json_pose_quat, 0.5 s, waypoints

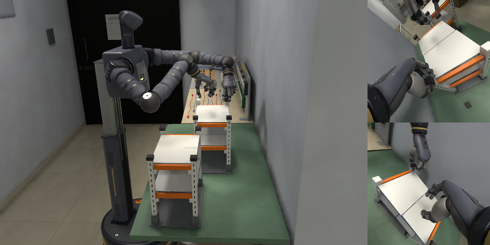R 509 -104 395, -1 1 -100, 87 50 0, 40, tips 15 19 124, 23 74 125, 6 75 125, -10 40 66, -21 39 60. L 601 76 322, 1 0 -100, -17 98 0, 16, tips 12 -30 123, 29 -57 123, 0 -65 125, -10 -43 56, -22 -41 51. Base. Camera 843 -1792 903, -24 90 -36, 97 25 -4
{"right": {"position": [0.509, -0.104, 0.395], "rotation": [0.005, -0.500, -0.866, -0.003], "gripper": 0.040, "thumb": [0.015, 0.019, 0.124], "index": [0.023, 0.074, 0.125], "middle": [0.006, 0.075, 0.125], "ring": [-0.010, 0.040, 0.066], "little": [-0.021, 0.039, 0.060]}, "left": {"position": [0.601, 0.076, 0.322], "rotation": [0.006, -0.088, 0.996, 0.000], "gripper": 0.016, "thumb": [0.012, -0.030, 0.123], "index": [0.029, -0.057, 0.123], "middle": [0.000, -0.065, 0.125], "ring": [-0.010, -0.043, 0.056], "little": [-0.022, -0.041, 0.051]}, "base": [0.000, 0.000, 0.000]}

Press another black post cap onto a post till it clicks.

{"right": {"position": [0.512, -0.104, 0.394], "rotation": [0.006, -0.500, -0.866, -0.002], "middle": [0.007, 0.074, 0.125]}, "left": {"position": [0.602, 0.076, 0.326], "rotation": [0.000, -0.094, 0.996, 0.002], "gripper": 0.000, "thumb": [0.021, -0.074, 0.099], "index": [0.020, -0.040, 0.116], "middle": [0.005, -0.040, 0.112], "little": [-0.021, -0.041, 0.052]}}
